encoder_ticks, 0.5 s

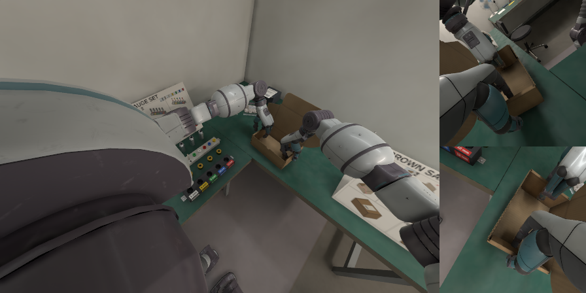R joints 79 8 -85 69 72 -75 -25, 680 126 856, -4 -47 -88, 6 88 -47, 7, tips 22 43 152, 23 85 154, 8 55 84. L joints 51 41 -32 72 85 -88 -82, 696 349 859, 1 3 -100, 4 100 3, 29, tips 21 -24 153, 22 -92 155, 9 -54 92. Torso joints 543. Base. Camera 108 55 1514, 40 46 -79, 75 -66 0
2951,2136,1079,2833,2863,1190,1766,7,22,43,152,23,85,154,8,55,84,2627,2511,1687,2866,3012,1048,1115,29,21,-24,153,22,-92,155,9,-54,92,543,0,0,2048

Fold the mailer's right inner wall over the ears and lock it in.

2909,2182,1130,2868,2885,1279,1719,0,25,63,146,26,64,148,8,55,83,2629,2507,1681,2851,3008,1047,1110,29,21,-24,153,22,-92,155,9,-55,99,542,0,0,2048
